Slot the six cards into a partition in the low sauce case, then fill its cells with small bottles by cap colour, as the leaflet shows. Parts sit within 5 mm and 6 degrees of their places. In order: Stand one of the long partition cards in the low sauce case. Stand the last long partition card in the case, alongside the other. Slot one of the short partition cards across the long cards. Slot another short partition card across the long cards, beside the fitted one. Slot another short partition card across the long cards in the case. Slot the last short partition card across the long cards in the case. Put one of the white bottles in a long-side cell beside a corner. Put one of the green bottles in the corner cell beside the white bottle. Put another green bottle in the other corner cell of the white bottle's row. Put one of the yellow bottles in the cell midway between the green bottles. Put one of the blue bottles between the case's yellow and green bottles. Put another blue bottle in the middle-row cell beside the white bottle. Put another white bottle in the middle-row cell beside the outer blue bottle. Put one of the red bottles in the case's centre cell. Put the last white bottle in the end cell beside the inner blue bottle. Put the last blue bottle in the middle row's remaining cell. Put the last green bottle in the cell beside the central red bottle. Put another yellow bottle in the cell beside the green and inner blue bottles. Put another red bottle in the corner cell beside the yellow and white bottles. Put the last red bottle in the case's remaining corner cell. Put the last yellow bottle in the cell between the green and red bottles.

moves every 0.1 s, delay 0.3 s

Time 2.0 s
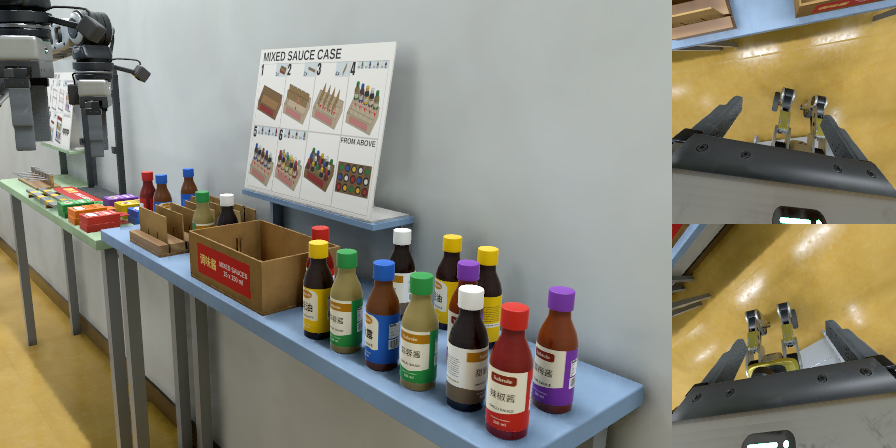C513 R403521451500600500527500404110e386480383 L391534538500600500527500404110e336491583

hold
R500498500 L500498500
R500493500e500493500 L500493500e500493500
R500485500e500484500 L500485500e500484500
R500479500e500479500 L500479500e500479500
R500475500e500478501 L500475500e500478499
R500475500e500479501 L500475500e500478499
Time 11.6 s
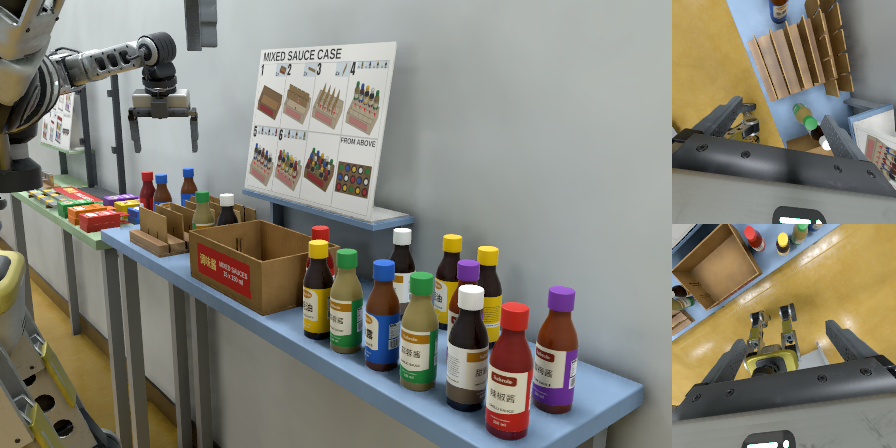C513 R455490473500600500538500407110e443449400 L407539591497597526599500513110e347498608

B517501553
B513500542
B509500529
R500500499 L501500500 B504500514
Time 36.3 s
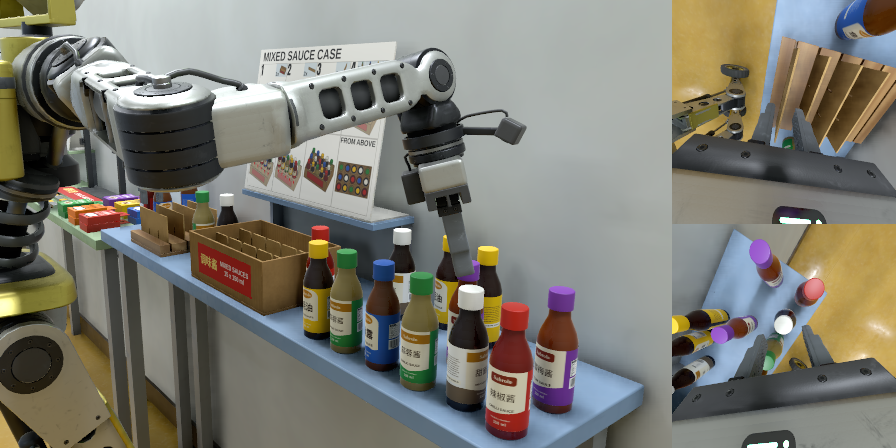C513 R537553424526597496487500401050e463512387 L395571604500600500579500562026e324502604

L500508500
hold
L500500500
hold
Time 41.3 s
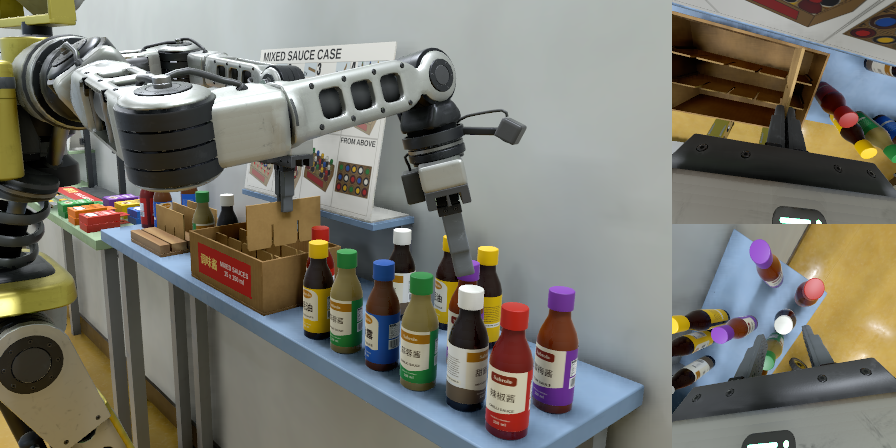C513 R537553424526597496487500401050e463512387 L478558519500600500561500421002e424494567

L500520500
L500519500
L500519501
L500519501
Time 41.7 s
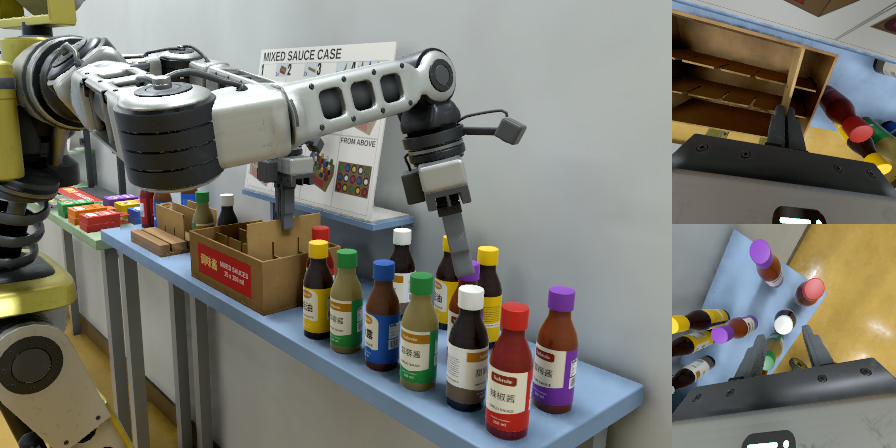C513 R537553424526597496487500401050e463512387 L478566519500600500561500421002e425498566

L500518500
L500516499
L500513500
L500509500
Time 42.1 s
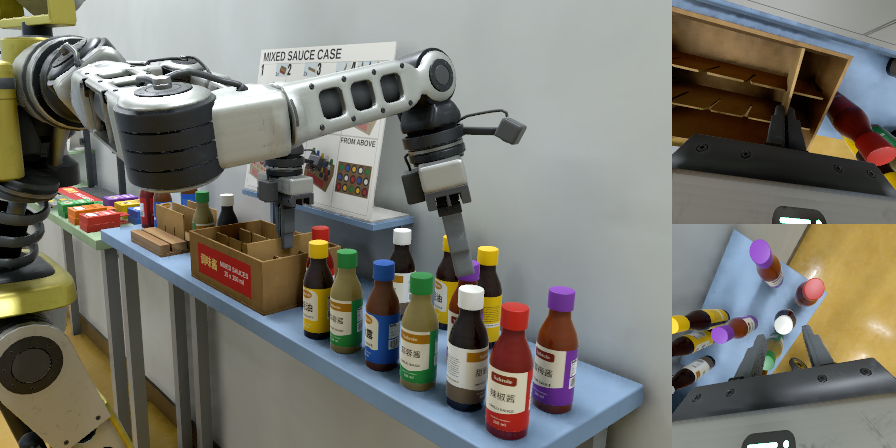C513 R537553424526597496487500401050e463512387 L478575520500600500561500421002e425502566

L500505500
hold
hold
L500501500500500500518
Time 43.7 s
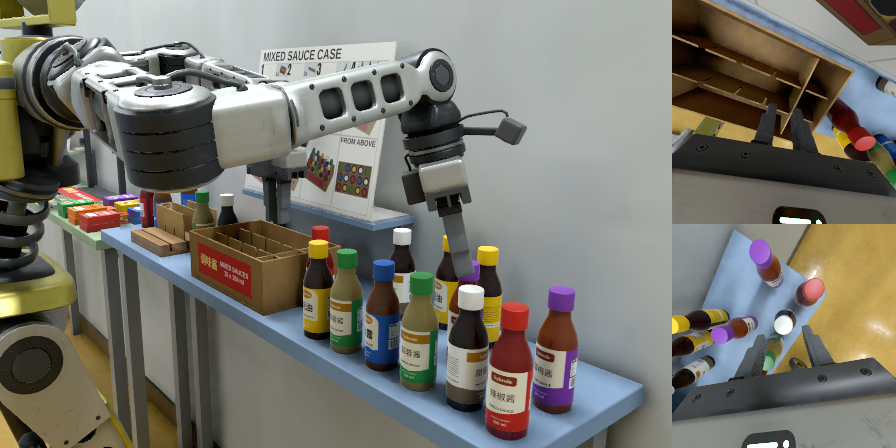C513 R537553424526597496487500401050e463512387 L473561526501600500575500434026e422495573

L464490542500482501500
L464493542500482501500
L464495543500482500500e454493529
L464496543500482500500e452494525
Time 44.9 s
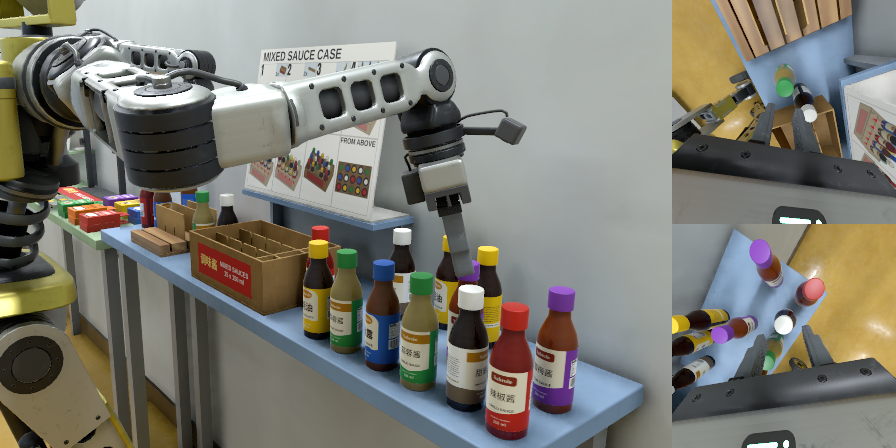C513 R537553424526597496487500401050e463512387 L427548580500600499599500510026e365487610

L466513540500482501500
L469523536500483501500
L475533529501483501500
L484536520501485500500
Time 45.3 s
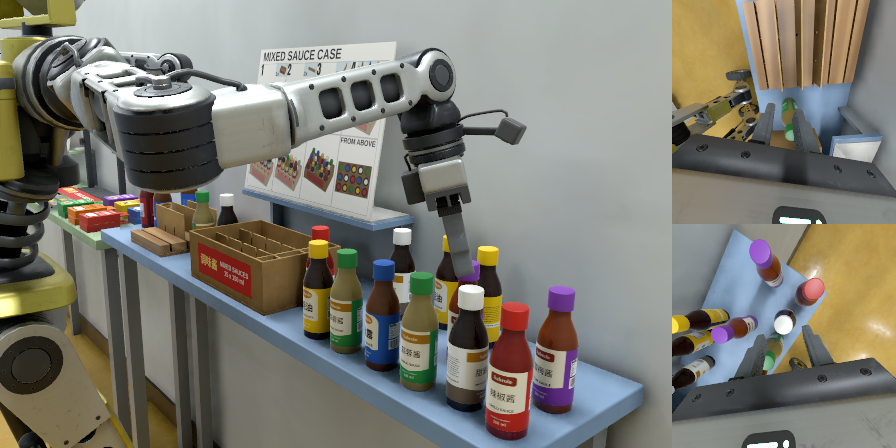C513 R537553424526597496487500401050e463512387 L412550599501600500593499537026e343491610

L492531510500489500500
L497520503500493500500
L499508501
hold
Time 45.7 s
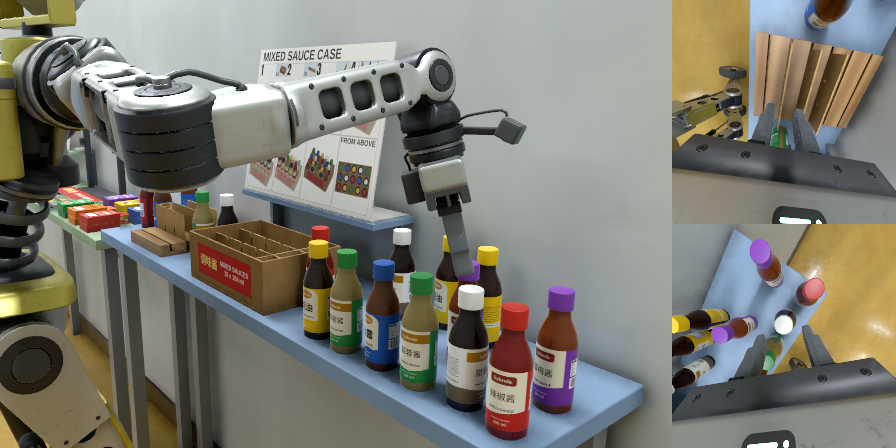C513 R537553424526597496487500401050e463512387 L403564610500600500582500558026e332497607

L500500500
hold
L501505500
L500514499
L500520499e504500501
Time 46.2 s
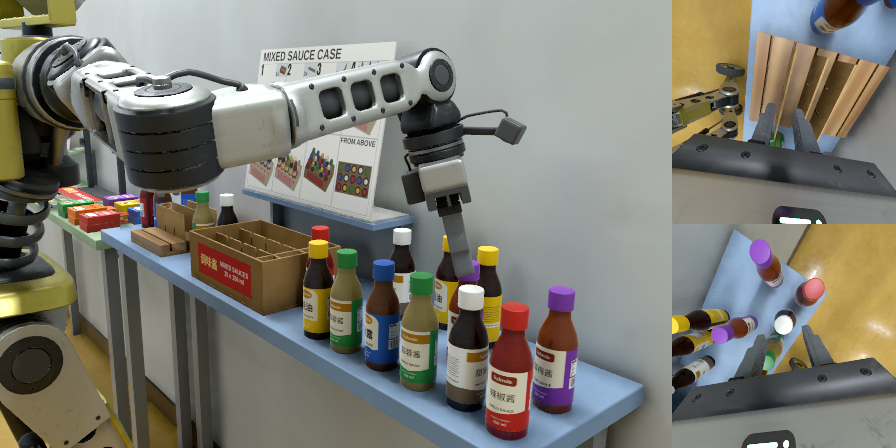C513 R537553424526597496487500401050e463512387 L403567611500600500579500561026e332499607

L500521500
L501518501
L500517500
L500512500
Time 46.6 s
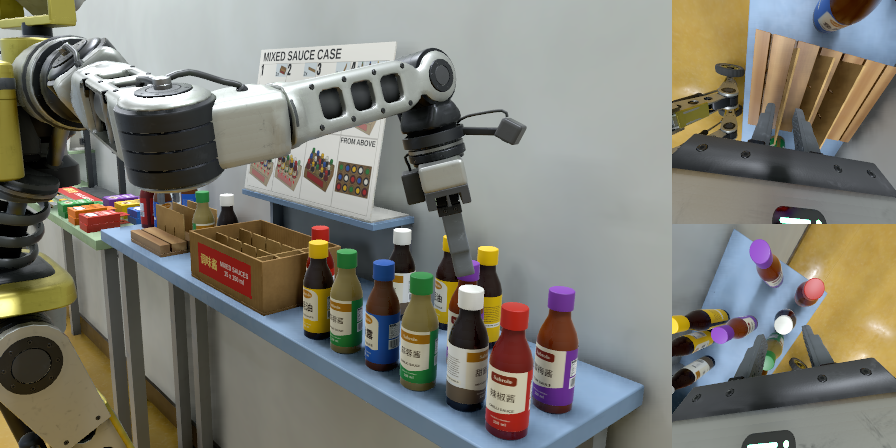C513 R537553424526597496487500401050e463513387 L403573610500600500579500561026e333499608

hold
L500501500
hold
hold
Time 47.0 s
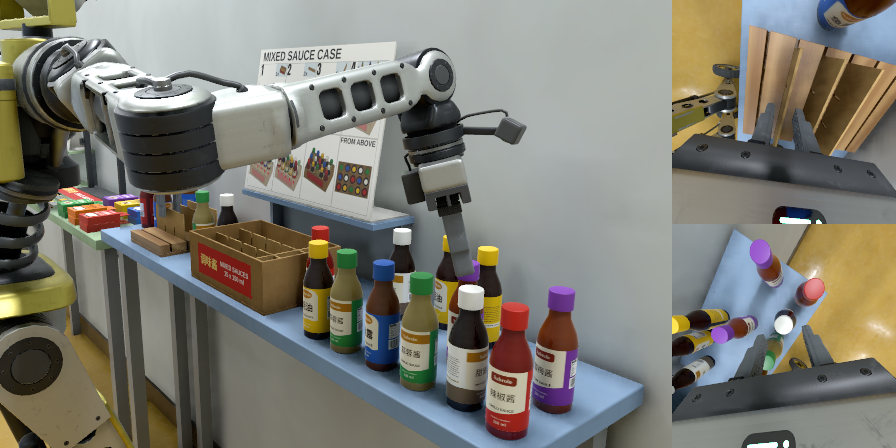C513 R537553424526597496487500401050e464513387 L403580611500600500579500561026e335500608

L500500500500500500474
hold
hold
hold
L500495500
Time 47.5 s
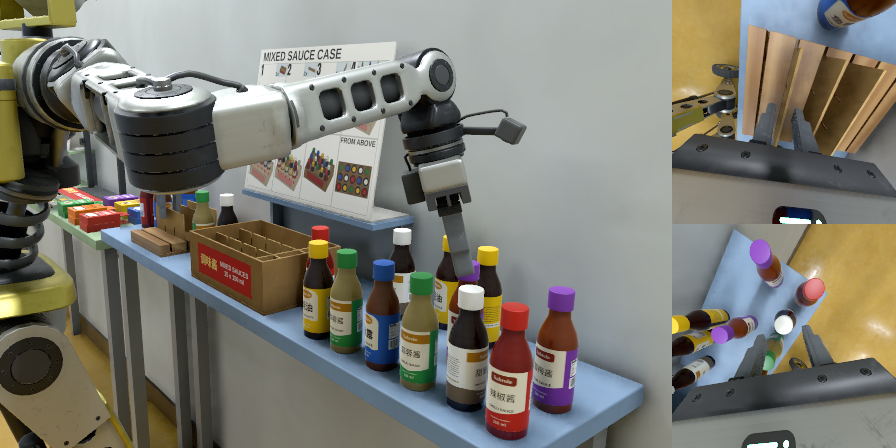C513 R537553424526597496487500401050e464513387 L403580611500600500579500561008e335501608

L500485500
L501474499500502500500
L501465499500507500500
L502457497500512500500
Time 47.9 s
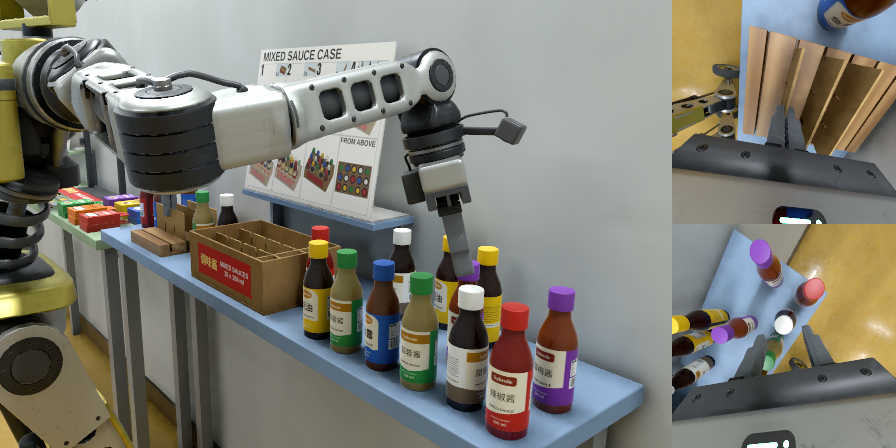C513 R537553424526597496487500401050e464513387 L403578611500600500579500561002e335500608

L504452495500516501500
L508451491500517501500
L512452486500517500500e511483502
L517456480500517500500
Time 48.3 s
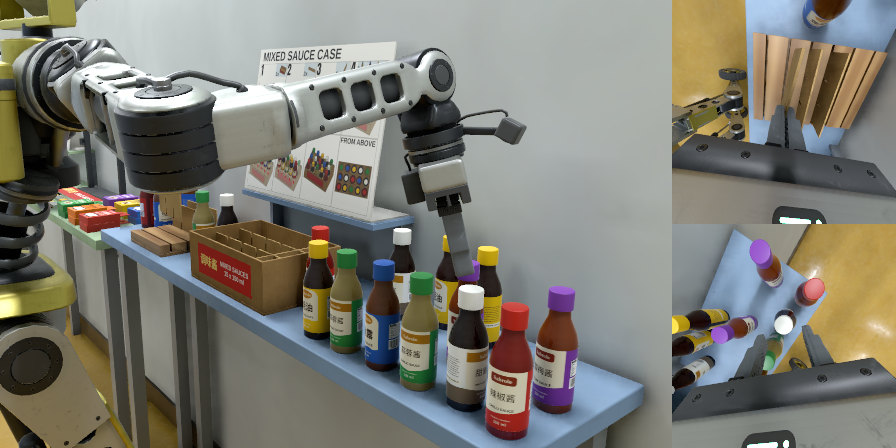C513 R537553424526597496487500401050e464513387 L403562610500600500586500550002e332498607

L522461475500517500500
L527470469500517501500
L531478465500517500500
L533487462499517500500e541481501
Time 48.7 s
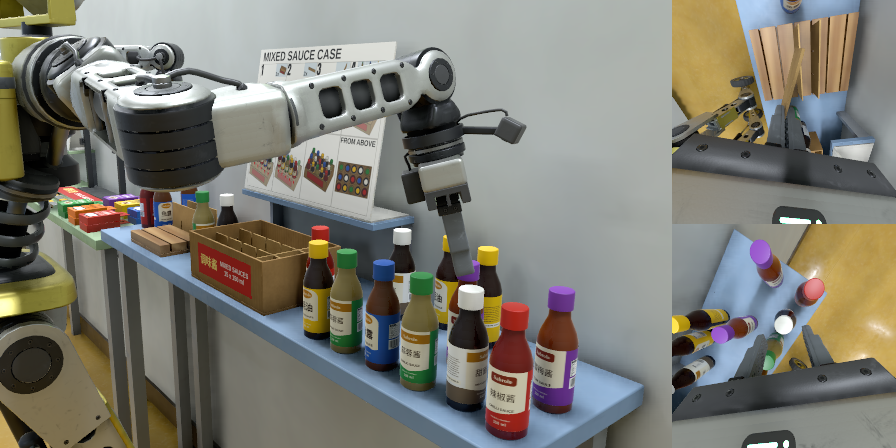C513 R537553424526597496487500401050e463512387 L409542602500600500597500526002e336491608

L534495461499517500500e544483498
L534500460500517500500e546487496
L534504460500517499500e547492494
L535505460499516499500e547494491
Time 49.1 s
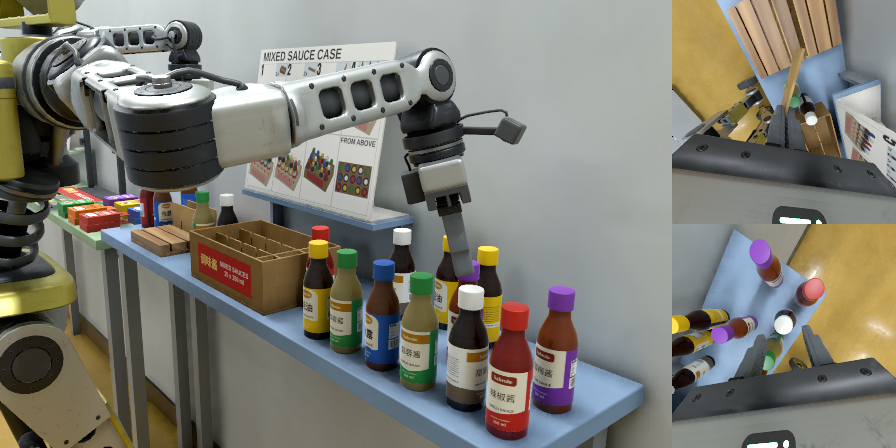C513 R537553424526597496487500401050e463512387 L423533587499600500600501500002e352483609

L534506461499516500500e548496487
L534506460500517500500
L534506460500517499500
L534508461499517499500
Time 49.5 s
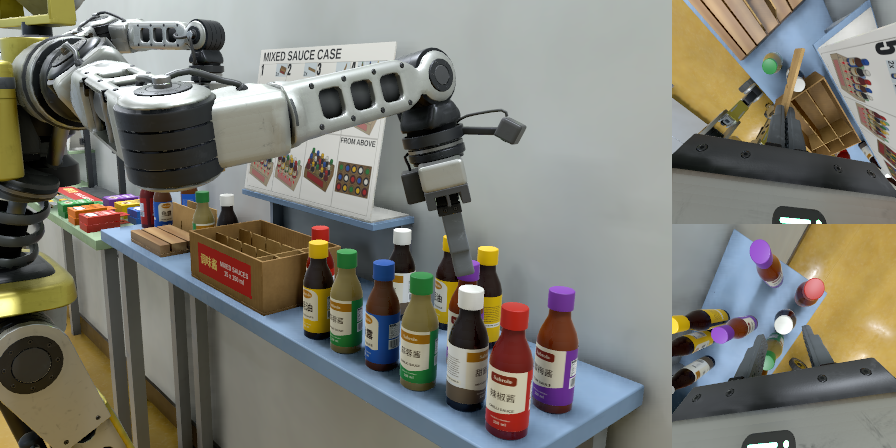C513 R537553424526597496487500401050e463512387 L438535569500600500597501475002e373479606

L534509461499517500500
L534512462500517500500
L533515462500517499500e539507470
L530521465500517499500e534511471
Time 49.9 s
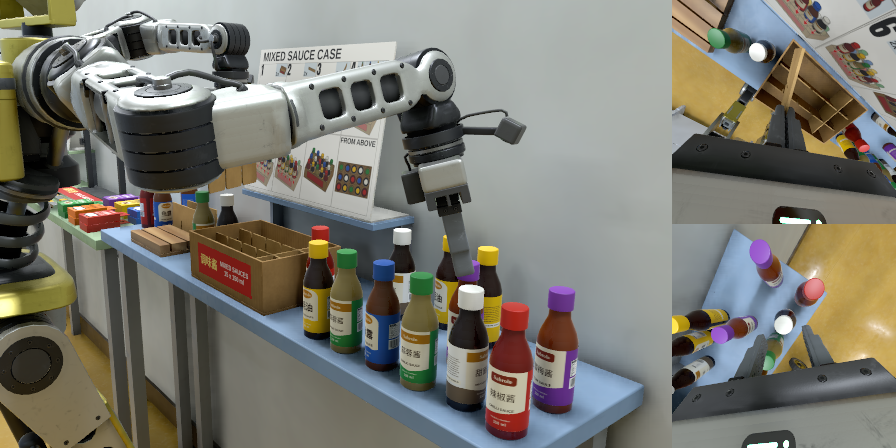C513 R537553424526597496487500401050e463512387 L452538551499600500587501451002e394479598

L527528469500516499500e530515472
L520529478500514499500
L511526488500511499500
L504518496500506499500
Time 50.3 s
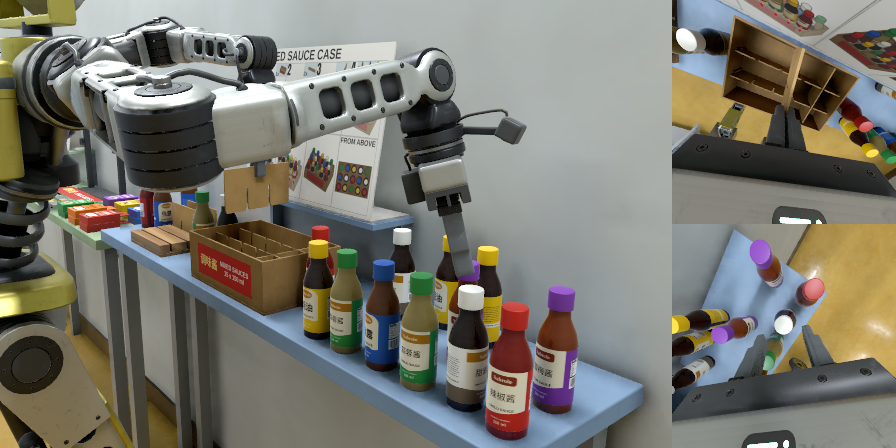C513 R537553424526597496487500401050e463512387 L466546535499600500572501430002e411483584

L501508500
L500502501500501500500
hold
hold
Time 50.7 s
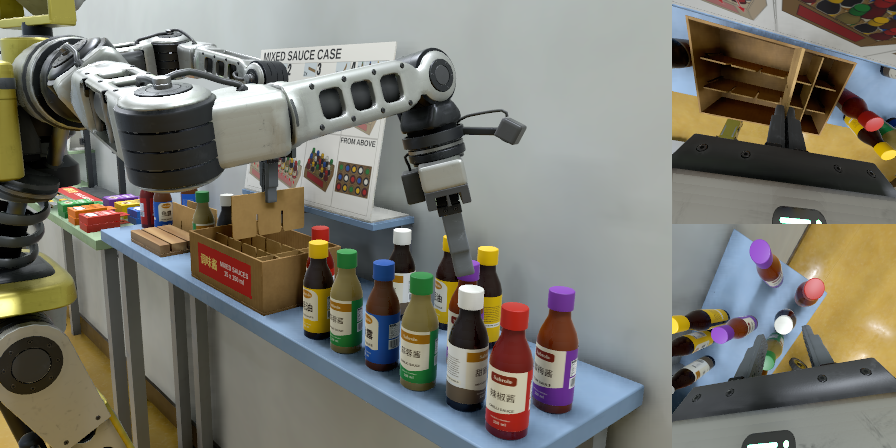C513 R537553424526597496487500401050e463512387 L470555530500600500562500421002e418489578

L500505500
L499512500
L499517500
L500518500
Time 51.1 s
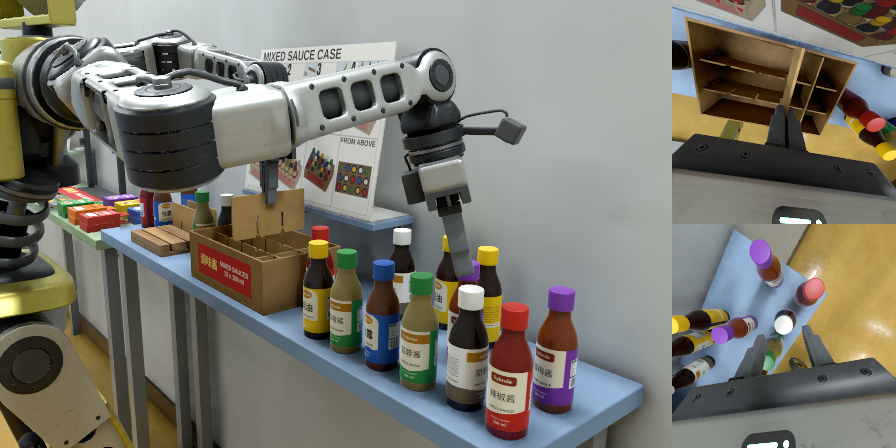C513 R537553424526597496487500401050e463512387 L470556530500600500561500421002e418489578

L500519500
L500520500
L500520500
L500519500
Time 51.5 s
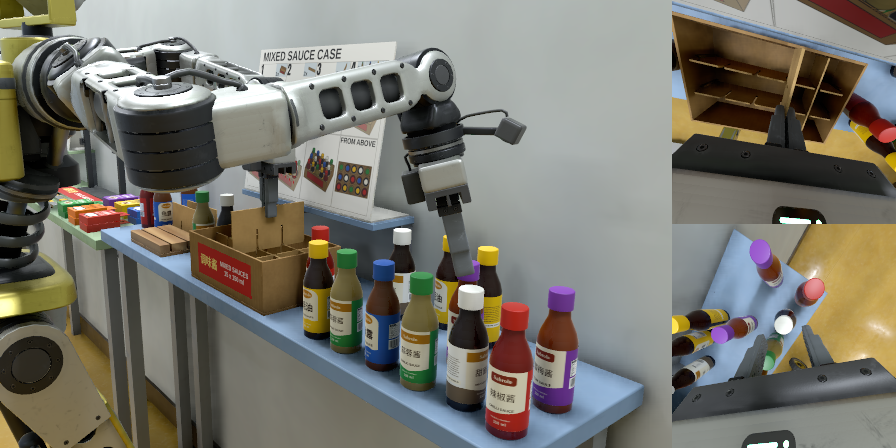C513 R537553424526597496487500401050e463512387 L470563530500600500561500421002e418493578

L500519500
L500519500
L500518500
L500516500
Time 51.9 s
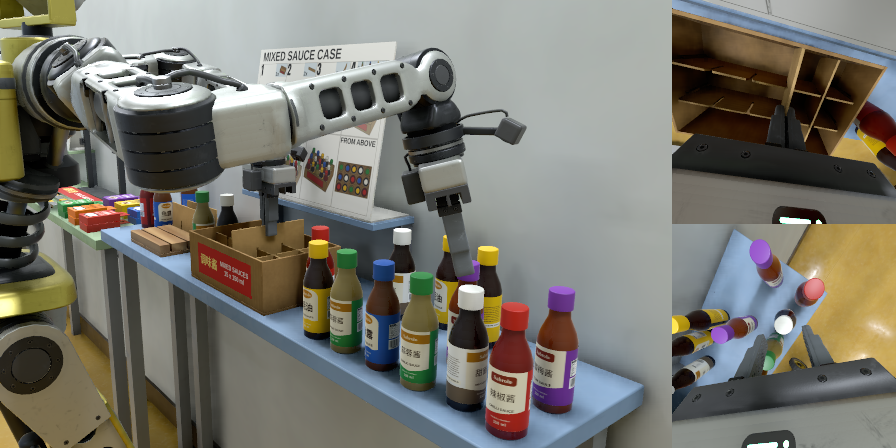C513 R537553424526597496487500401050e463512387 L470572530500600500561500421002e419497578

L500513500
L500509500
L500505500
hold
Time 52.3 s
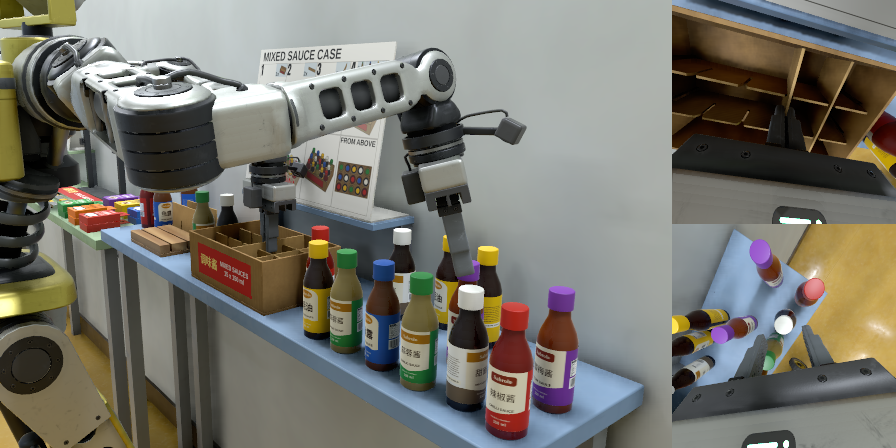C513 R537553424526597496487500401050e463512387 L470579530500600500561500421002e420502577

hold
L500501500500500500518
hold
L500500500
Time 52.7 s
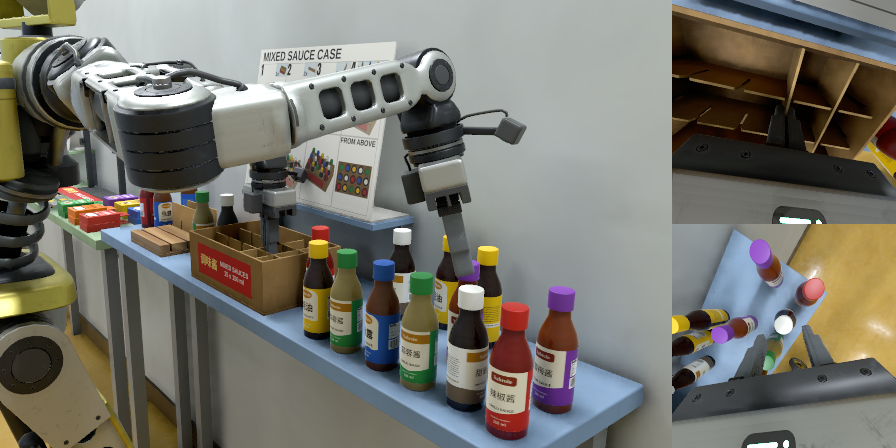C513 R537553424526597496487500401050e463512387 L470581530500600500561500421002e420503577

hold
L500497500
L500488500500499500500
L500476501500497500500
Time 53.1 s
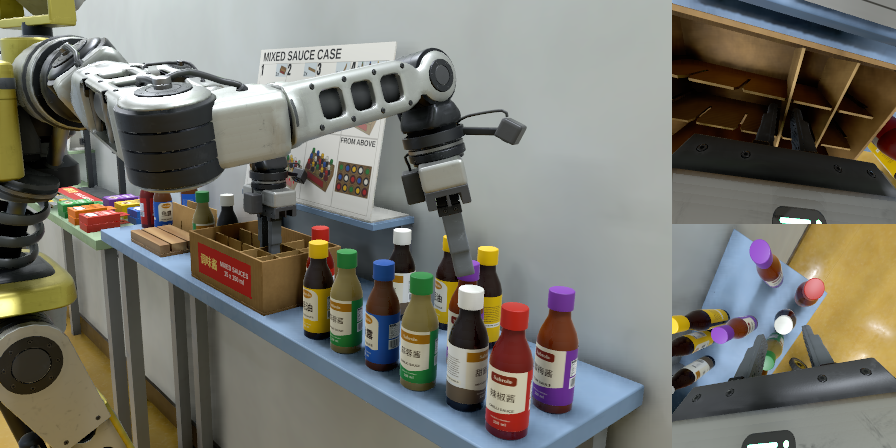C513 R537553424526597496487500401050e463512387 L470581530500600500561500421020e420503577

L498463504500492500500
L495454507500486500506
L490454514500482500500
L485459522500482500500
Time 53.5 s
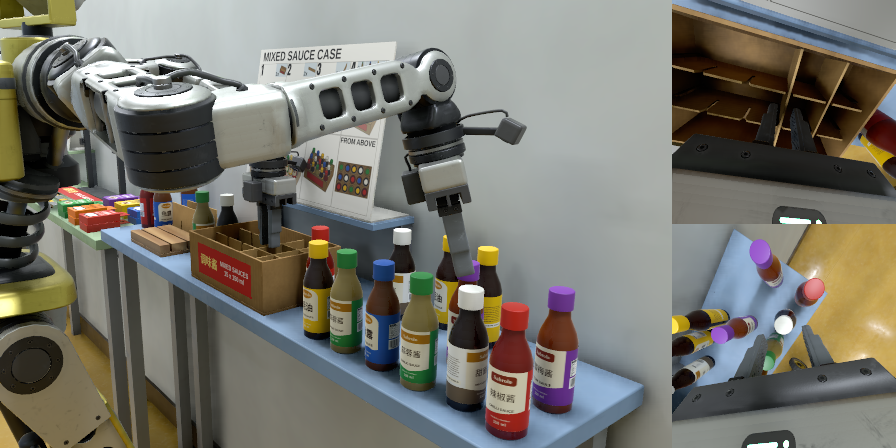C513 R537553424526597496487500401050e463512387 L470574530500600500564500423020e419500577

L479467530500482501500
L475475535500482501500e468481527
L473484538500482500500e463484528
L471490541500482500500
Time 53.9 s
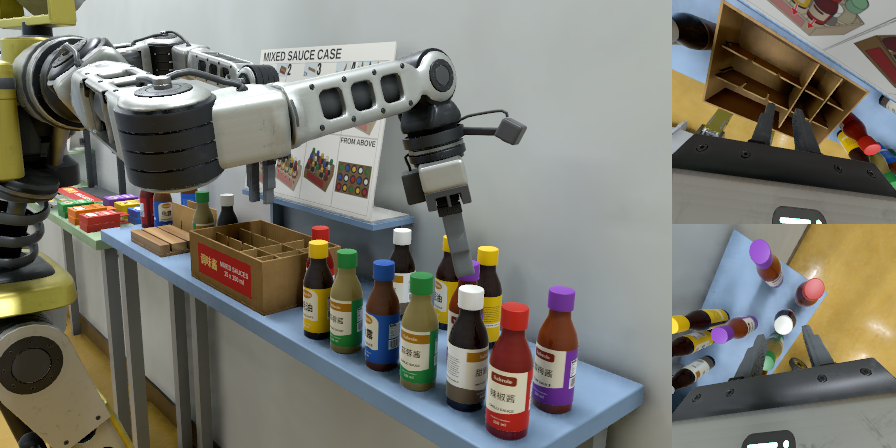C513 R537553424526597496487500401050e463512387 L465555538500600500581500442026e413489584

L470496542500482501500
L471500542500482501500
L471502541500482501500
L471503541500482501500
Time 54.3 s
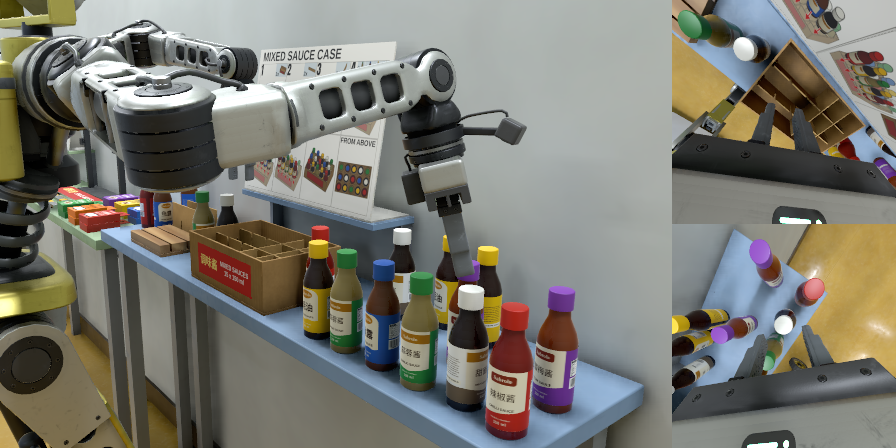C513 R537553424526597496487500401050e463512387 L453548555500600500594500466026e397483597

L471503542500482500500
L470504542501482500500e456503511
L470504542501482500500e458503507
L471504541500482500500
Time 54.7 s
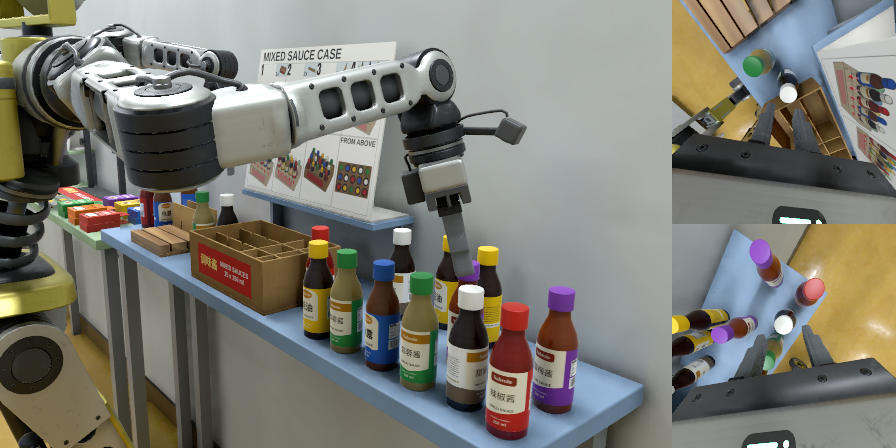C513 R537553424526597496487500401050e463512387 L440549574500600500600500494026e379484606

L471506542500482501500
L471508542500482501500
L472512540500482500500
L473516539501482500500
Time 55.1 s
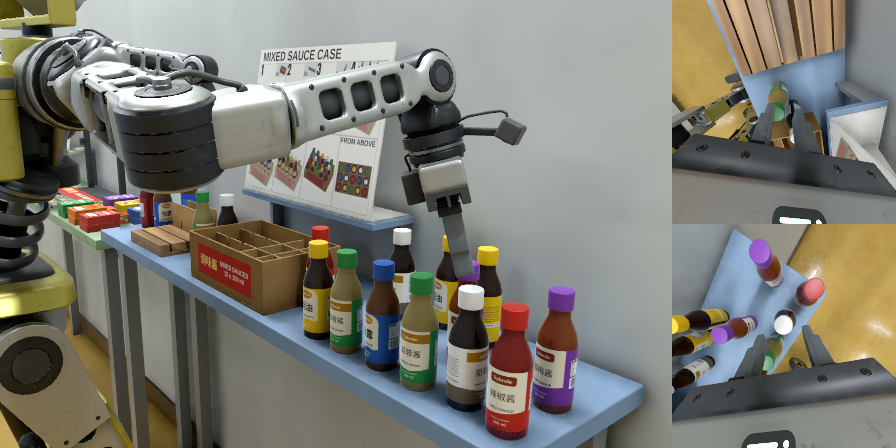C513 R537553424526597496487500401050e463513387 L427551592500600500598500521026e360487610

L475523535501483501500
L479528529500484501500e485508498
L487527518500487500500
L495521509501491500500
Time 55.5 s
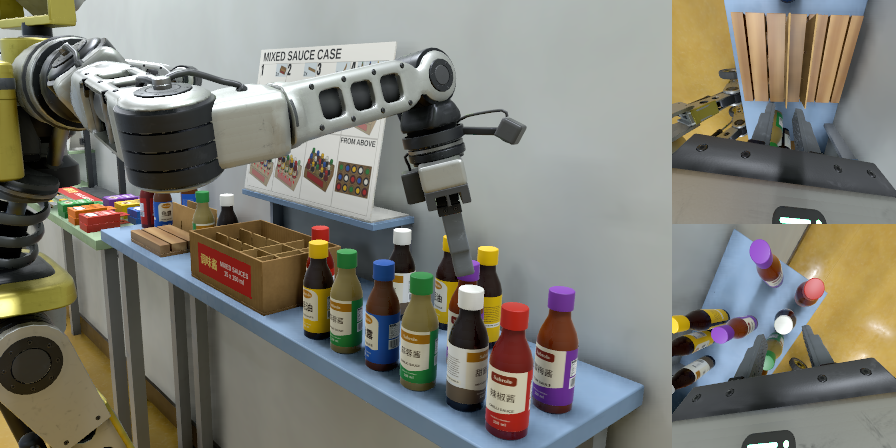C513 R537553424526597496487500401050e463512387 L415557610500600500588500547026e345492610

L498512503
L500503500500499500500
hold
L500500500
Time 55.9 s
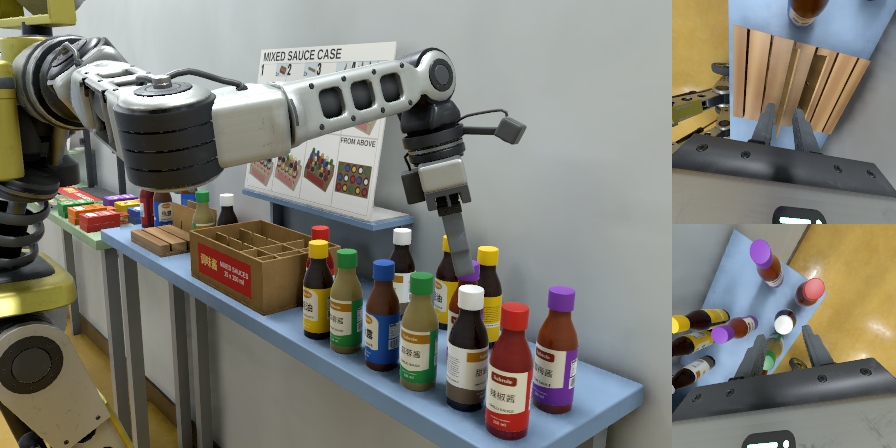C513 R537553424526597496487500401050e463512387 L410567617499600500579501561026e341496610

L500502500
L500509500
L501517500
L500521500
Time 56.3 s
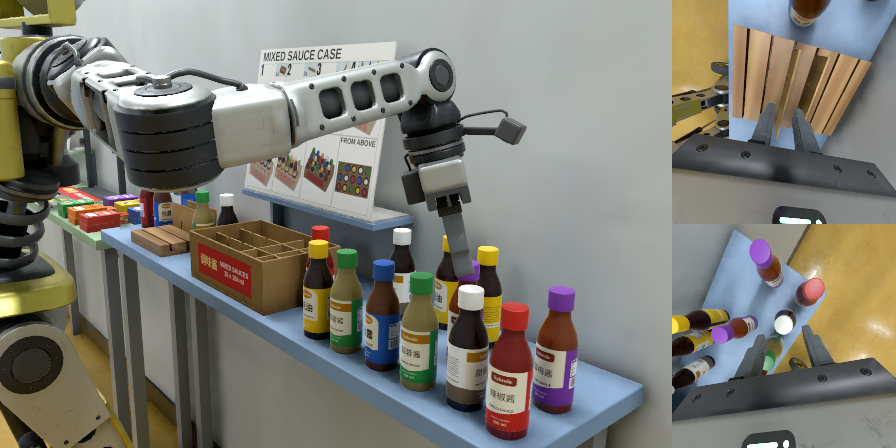C513 R537553424526597496487500401050e463512387 L410568617500600500579500561026e341496610

L500520500
L500518500
L500515500
L500509500
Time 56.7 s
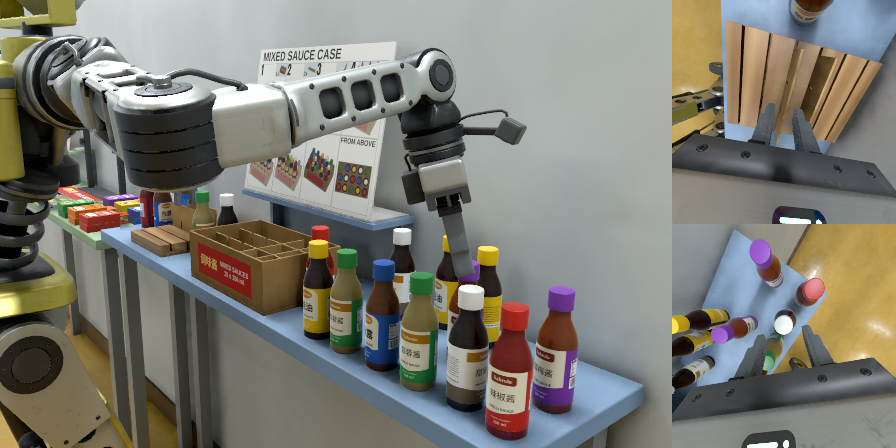C513 R537553424526597496487500401050e463512387 L410575617499600500579501561026e342498610

hold
hold
hold
L500500500500500500474
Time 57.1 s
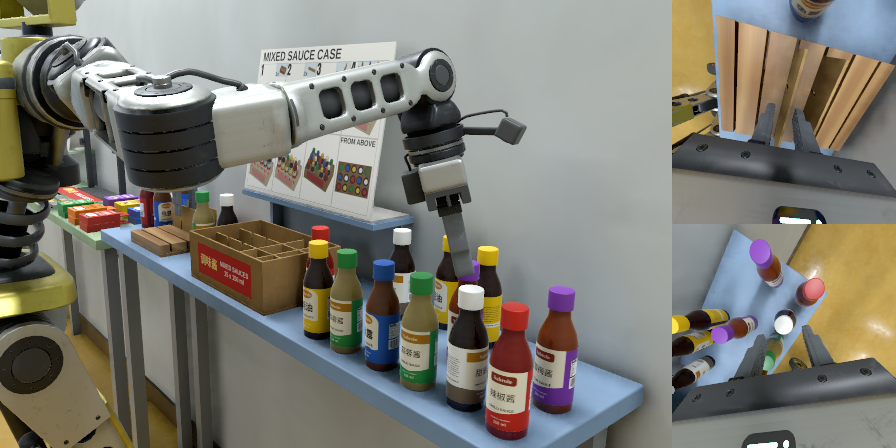C513 R537553424526597496487500401050e463512387 L411580617500600500579500561026e344500611

hold
hold
hold
L500494500
L500484500
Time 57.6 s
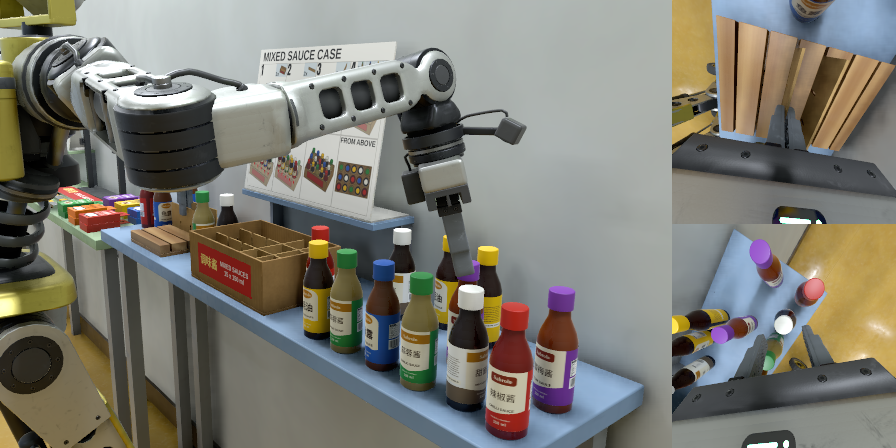C513 R537553424526597496487500401050e463512387 L411580617500600500579500561002e344500610

L500473500500503500500
L501462499500509500500
L502454497500514500500e492485497
L503449494500517500500
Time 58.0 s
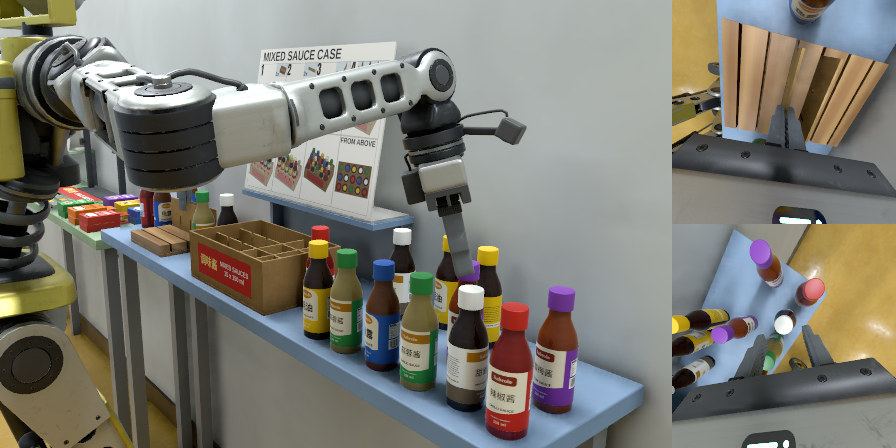C513 R537553424526597496487500401050e463512387 L411575617500600500579500561002e343499610

L505448490500518500500
L507449484500518500500
L511454477500518501500
L516461468500519501500
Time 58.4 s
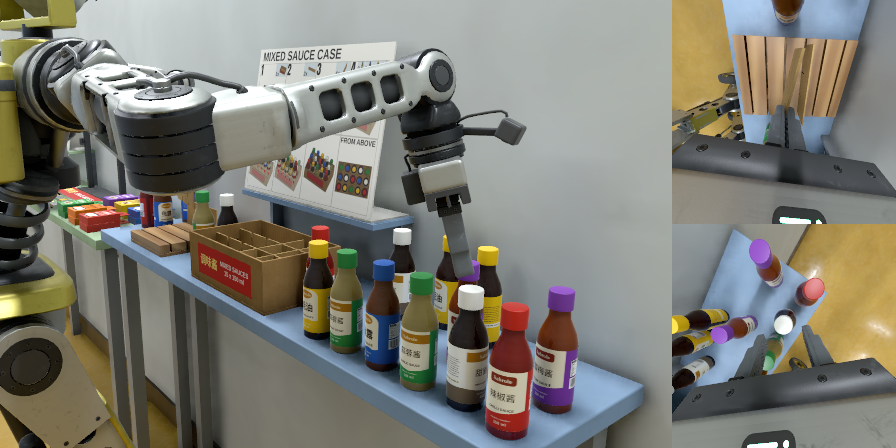C513 R537553424526597496487500401050e464513387 L412555615500600500591500542002e340493609

L520473460500519500500e522480500
L522485454500518500500
L524494452499518500500
L526499452499518500500
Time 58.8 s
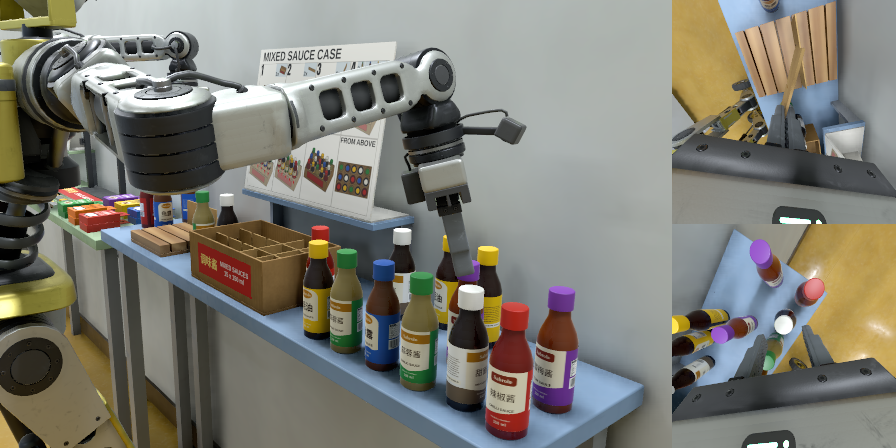C513 R537553424526597496487500401050e464513387 L417536603500600501599500515002e344487609

L528500453499518500500
L530499454500518500500e545488492
L532499455500518500500e548488488
L535499456499518499500e548491485
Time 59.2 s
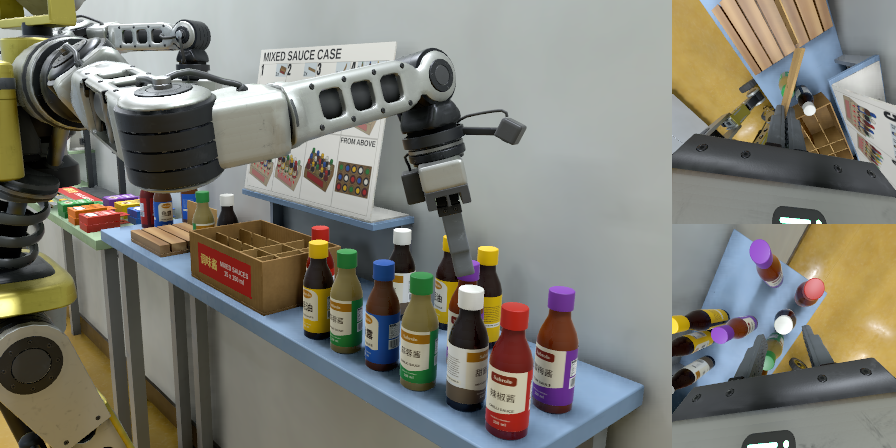C513 R537553424526597496487500401050e463512387 L427534582500600501599500487002e358480608

L536500458499519499500
L537502460500519499500
L537508462500518500500
L535517464500518500500
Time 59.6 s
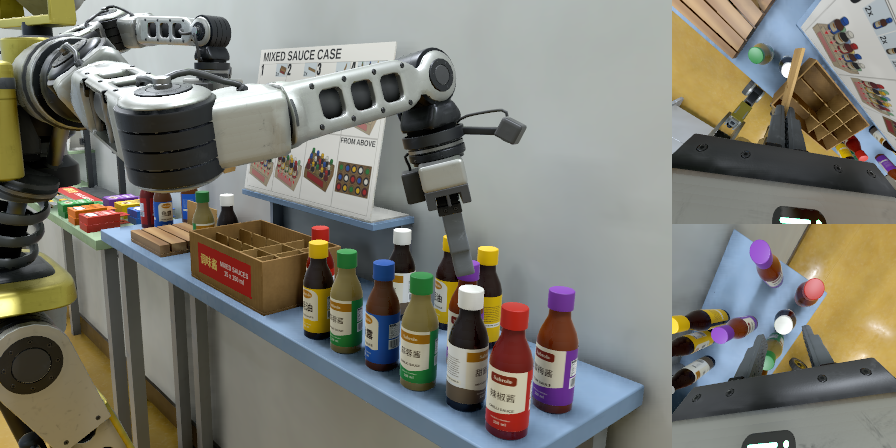C513 R537553424526597496487500401050e463512387 L442533562500600500592500461002e379476603

L529529470500518499500
L521540479500518499500e527520485
L513541488499516499500e518520491
L506534495499512499500
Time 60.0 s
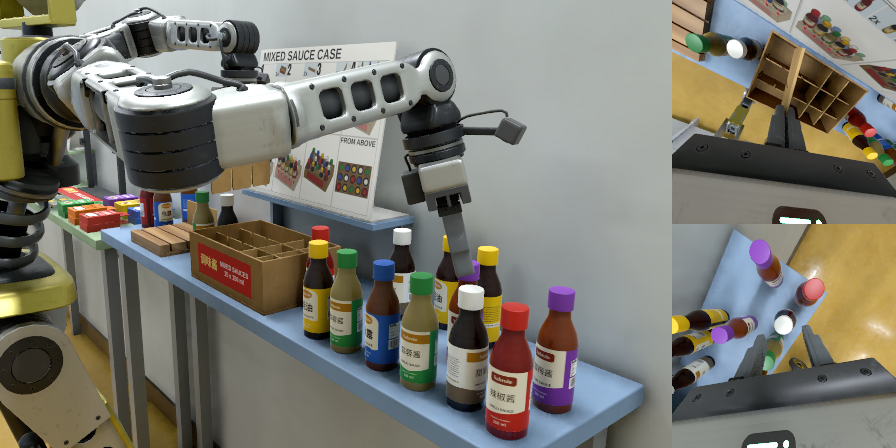C513 R537553424526597496487500401050e463512387 L457538546499600501577501436002e400477593

L501521499500507500500
L500509501
L500502501
hold
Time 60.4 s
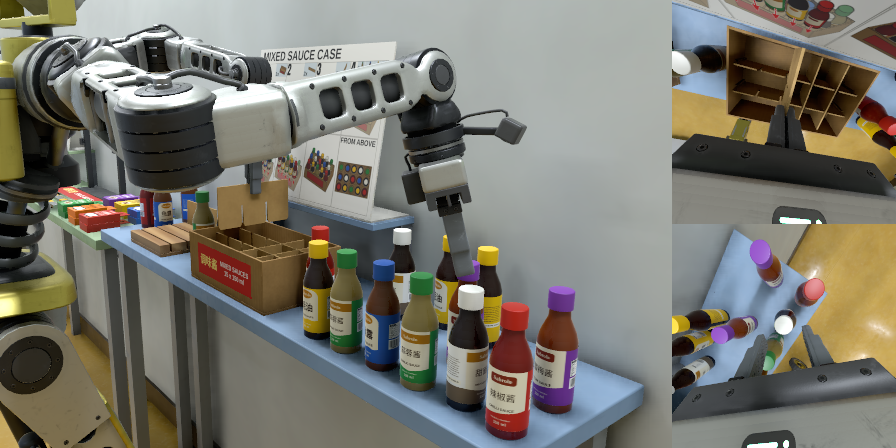C513 R537553424526597496487500401050e463512387 L462554540500600500562500422002e409486588

hold
L499506500
L499512500
L499516500
L500518500
